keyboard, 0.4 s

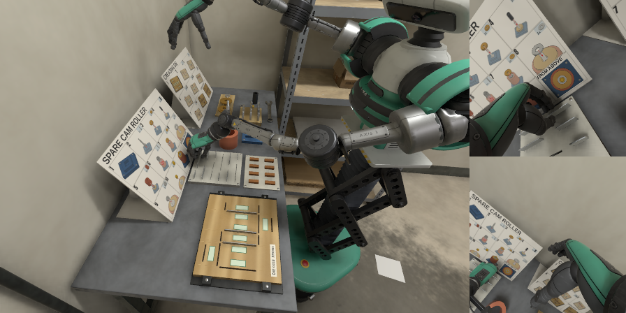R -141 224 785, 3 100 -1, -100 3 1, 96, tips 15 -12 123, 21 106 124, 4 106 125, -13 107 122, -28 104 102. L -130 617 669, -10 99 -2, 99 10 -8, 12, tips 15 -33 124, 24 -60 125, 6 -60 125, -10 -40 65, -21 -39 60. Base. Camera 657, 2 68 73, 100 -3 0

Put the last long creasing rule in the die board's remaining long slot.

L> f5 x12 thumb 0 -4 1 index 0 8 0 middle 0 8 0
